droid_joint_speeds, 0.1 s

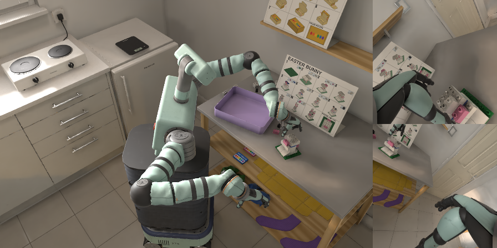R joints 106 135 -92 132 115 -59 26, 378 -420 212, 0 0 -100, 99 17 0, 81, tips 13 -10 103, 18 89 104, 3 90 105. L joints 117 37 -101 90 95 -89 132, 602 46 138, 3 2 -100, -93 -37 -4, 57, tips 12 8 104, 13 -87 104, 5 -37 66. Torso joints 175. Base. Camera 245 -1100 1298, -10 71 -70, 99 9 -5

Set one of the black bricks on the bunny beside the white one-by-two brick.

[0.00, 0.00, 0.00, 0.00, 0.00, 0.00, 0.00, 0.00, 0.000, 0.000, 0.000, 0.000, 0.000, 0.000, 0.000, 0.000, 0.000, 0.00, 0.00, 0.00, 0.00, 0.00, 0.00, 0.00, 0.25, 0.000, 0.000, 0.000, 0.000, 0.000, 0.000, -0.002, -0.006, -0.021, 0.000, 0.000, 0.000, 0.00]
